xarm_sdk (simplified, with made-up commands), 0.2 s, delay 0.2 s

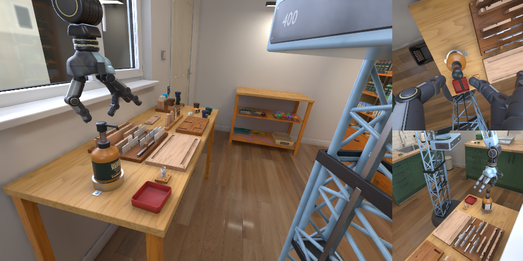R 572 -343 272, -4 -3 -100, -64 -77 5, 52, tips 0 -39 176, 30 125 157, 0 36 178, -30 125 157. Camera 319 220 454, -9 -92 -38, -100 7 7
arm.set_servo_cartesian([572.0, -342.6, 271.7, 177.3, 0.6, -39.7])
arm.set_gripper_position(290)
arm.move_thumb(0.0, -39.1, 175.5)
arm.move_index(30.3, 125.0, 156.5)
arm.move_middle(0.0, 36.1, 178.0)
arm.move_ring(-30.3, 125.0, 156.5)

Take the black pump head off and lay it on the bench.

arm.set_servo_cartesian([571.5, -342.6, 269.2, 177.5, 0.4, -40.0])
arm.set_gripper_position(269)
arm.move_thumb(0.0, -36.2, 175.5)
arm.move_index(30.3, 124.8, 155.9)
arm.move_middle(0.0, 32.1, 178.0)
arm.move_ring(-30.3, 124.8, 155.9)
